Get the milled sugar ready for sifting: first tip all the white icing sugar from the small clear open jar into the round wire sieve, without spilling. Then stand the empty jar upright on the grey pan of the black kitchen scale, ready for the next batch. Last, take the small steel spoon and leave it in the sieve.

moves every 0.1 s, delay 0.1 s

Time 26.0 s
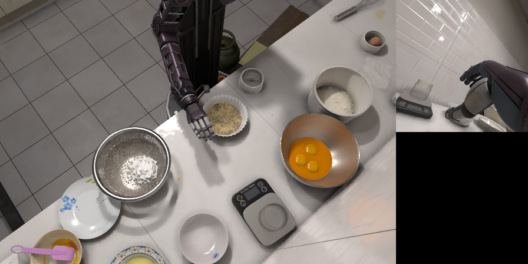C567 R507741356547547426509414450057t513504605i517574606m503574605r489572602l477589585e468732464

Rt500502500i500499500m500499500l500499501e485494499
Rt501512500i500494500m500497500e483494494
R502501499500500500500t500504500i500498500m500499500l500491505e484494493
Rt501514499i500493500m500495500l500484506e484495493
Rt499495500i501502500m500501500l500488505e485495493
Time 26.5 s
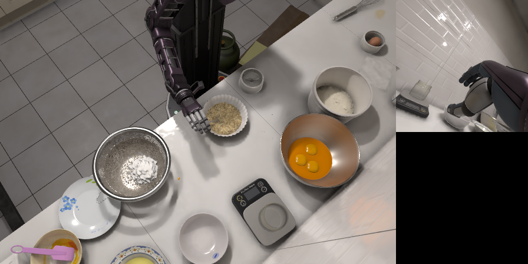C567 R505741358547546425511412453044t513512605i517568606m504570605r489571602l477587586e462729463

Rm500501500e485494493
R500500501t499495500i500501500m500499500r500497500l500494501e484493494
R492500513495498504500m500498500e479487503
R483500527490496509500t500503500i500496500m500496500r500495500l500494500e475479514
R478505534487495512500i500499500m500499500r500496500l500496500e477477517
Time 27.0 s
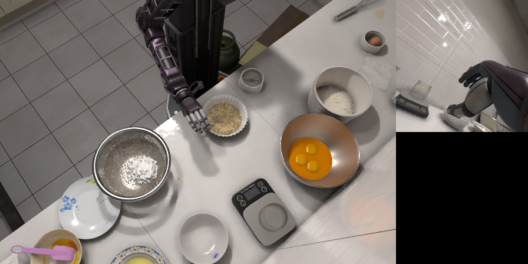C567 R503741361547545424515411457045t512511605i517568606m504568605r489569602l477570592e451723463

R479512532486495513500t501510499i500495500m500497500r500495500l500495500e483482512
R484525524486496512500t500504500m500495500r500496500e492493503
R488535518487496512500t500506499i500496499m500498499r500496500l500496500e500502495
R492537513488496511500t500501500i500496500m500497500r500497500
R494533511490496509500t500507499i500495499
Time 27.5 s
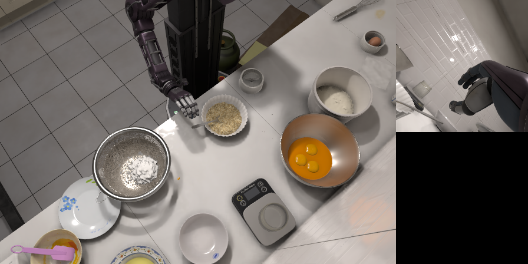C567 R494750373544536418535409478034t513517604i517563605m504564605r489563602l477564592e447719465

R497520507495497505500t500500501i500498500m500497500
Rt500507499i500496499
R501501500500500501500t500497500i500501500
Rm500499500
hold
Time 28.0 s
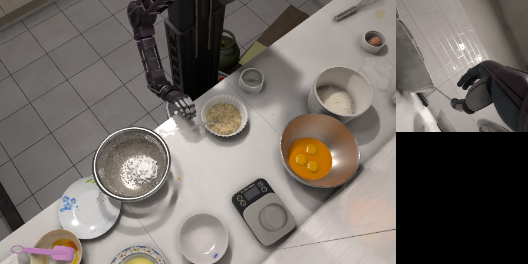C567 R492759376544532416543411488026t513521604i517559605m504561605r490561602l477563592e448721462

R504501495t500502501i500497501m500496501r500496500l500495500
R508505487
R511508482500500499500t500501500i500499500m500499500r500496500
R510507484t500504499i500498499m500498499
R507505488t500501500i500499500m500499500
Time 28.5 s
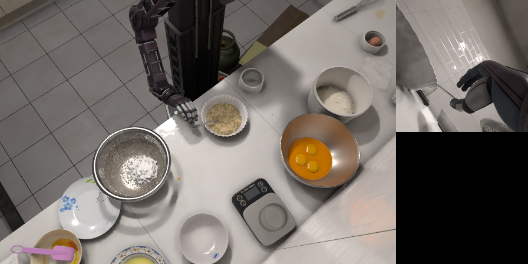C567 R495761371544532416542410488024t513521605i517557605m504558605r490557602l477558592e451725457

R505503492
R504502494
R503501497
hold
hold
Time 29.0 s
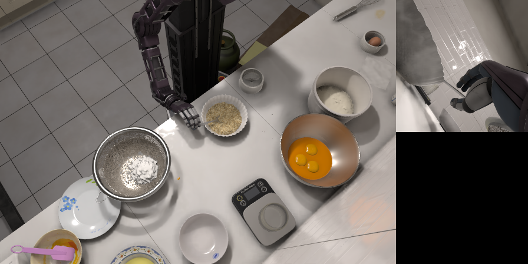C567 R496762368544532416542410488022t513522605i517556606m504557606r490557602l477558592e452726454

Rt500506500i500494500m500494500r500495500l500495500
hold
Rt500506500i500494500m500494500r500495500l500495500
Rt500506500i500493500m500494500r500495500l500495500
Rt500505500i500494500m500494500r500495500l500495500
